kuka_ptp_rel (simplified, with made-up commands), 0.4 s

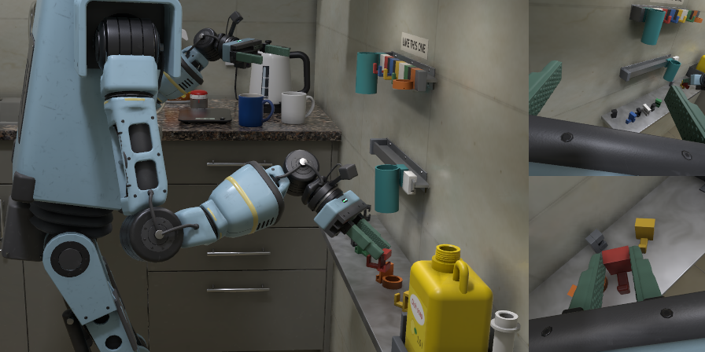R joints 9 19 -5 115 -26 -79 -125, 446 -423 87, 56 -60 -58, -73 -69 1, 27. L joints 21 39 13 121 -82 58 -40, 456 264 370, 59 -80 -7, -80 -59 -9, 110. Torso joints 502. Base. Camera -166 -1626 572, 30 92 -25, 95 -30 2

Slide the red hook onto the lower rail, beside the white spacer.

R: PTP_REL {A1 0.59, A2 8.62, A3 3.77, A4 6.47, A5 18.70, A6 2.78, A7 -11.85}
R: GRIP(0.2)
L: PTP_REL {A1 -0.12, A2 -0.08, A3 -0.10, A4 -0.09, A5 -0.06, A6 0.00, A7 -0.10}
